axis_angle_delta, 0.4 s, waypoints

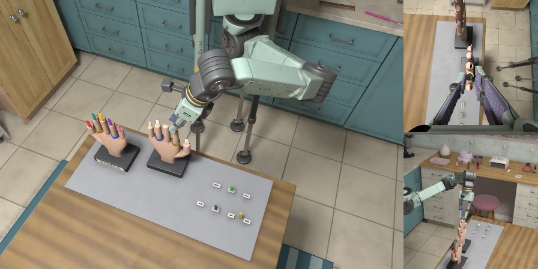R 626 -232 228, -16 -38 -91, -93 37 0, 18. Camera 1144 -201 919, -57 4 -82, 6 100 1

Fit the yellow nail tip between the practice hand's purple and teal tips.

position: 3.7 3.1 1.7; rotation: 0.30 -0.18 0.94 30.2
